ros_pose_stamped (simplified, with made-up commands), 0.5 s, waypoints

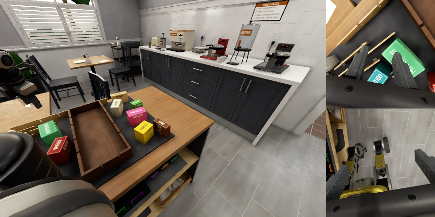R 291 -179 266, 0 0 -100, 0 -100 0, 110. L 130 769 190, 5 33 -94, 36 -89 -29, 41. Base. Head 35 35. Camera 112 51 470, 66 47 -58, 58 -81 0
right_pose: {position: {x: 0.2910, y: -0.1791, z: 0.2659}, orientation: {x: -1.000, y: 0.000, z: 0.000, w: 0.001}}
right_gripper: {position: 0.1100}
left_pose: {position: {x: 0.1299, y: 0.7686, z: 0.1903}, orientation: {x: -0.969, y: -0.179, z: -0.055, w: 0.158}}
left_gripper: {position: 0.0410}
base: {forward: 0.0000, left: 0.0000, turn_left: 0.000}
head: {pan: 0.618, tilt: 0.619}

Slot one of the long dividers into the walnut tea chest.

left_pose: {position: {x: 0.2074, y: 0.8119, z: 0.1209}, orientation: {x: -0.972, y: 0.113, z: -0.028, w: 0.202}}
